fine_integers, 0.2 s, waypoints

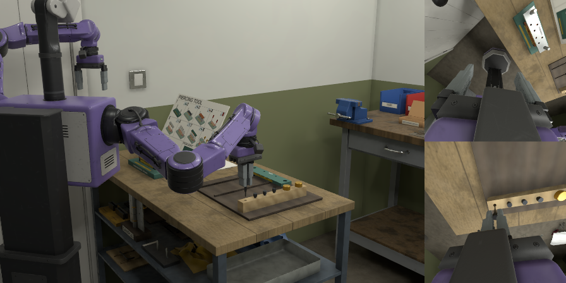R 194 -565 109, 0 -1 -100, 73 -68 1, 11. L 461 89 361, 0 0 -100, 0 -100 0, 94. Base. Camera -1212 -800 621, 94 23 -26, 23 -97 -1
19395,-56525,10888,28740,12479,10,1141,46053,8917,36117,-31409,-8,1,9400,0,0,0

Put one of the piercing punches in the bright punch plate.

21954,-53263,17391,28767,12536,-5,0,46067,8971,36111,-31417,-14,-3,9400,10,5,2
